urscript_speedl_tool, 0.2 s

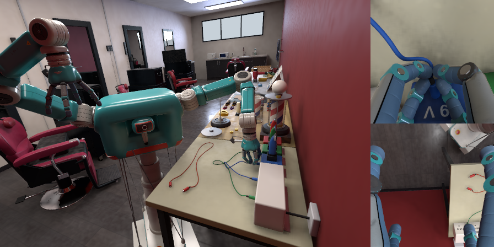R -367 135 568, 0 100 0, 95 0 31, 126, tips 0 -73 123, 72 0 123, 0 72 123, -72 0 123. L 278 536 772, 11 99 -7, -18 9 98, 9, tips 0 10 121, 9 0 121, 0 -13 122, -15 0 124. Base. Camera 574, -4 37 93, 100 9 0

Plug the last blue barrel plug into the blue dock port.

speedl(in_tool([0.000, 0.000, 0.000, 0.00, 0.00, 0.00]), a=5) # right
rq_move(0) # right
set_thumb([0.000, 0.000, 0.000]) # right
set_index([0.000, 0.000, 0.000]) # right
set_middle([0.000, 0.000, 0.000]) # right
set_ring([0.000, 0.000, 0.000]) # right
speedl(in_tool([0.000, 0.000, 0.000, 0.00, 0.00, 0.00]), a=5) # left
rq_move(195) # left
set_thumb([0.000, 0.022, 0.004]) # left
set_index([0.031, 0.000, 0.004]) # left
set_middle([0.000, -0.030, 0.004]) # left
set_ring([-0.027, 0.000, 0.003]) # left
set_base([0.000, 0.000, 0.00])
